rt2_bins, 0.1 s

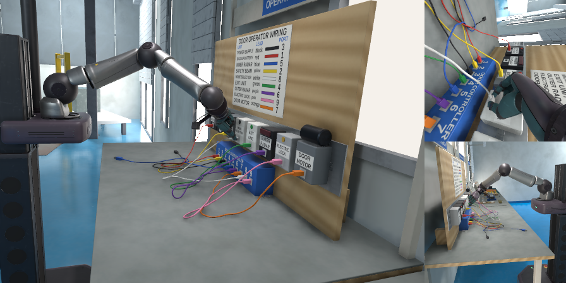R 686 -159 165, 71 1 -70, -1 100 1, 2, tips 17 35 123, 17 59 125, 6 45 64, -10 43 57, -22 42 51. Base. Camera 228 -1247 392, 32 93 -21, 95 -31 6

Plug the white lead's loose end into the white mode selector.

0 130 128 128 128 128 128 255 128 128 128 128 128 128 128 128 128 128 128 128 128 128 128 128 128 128
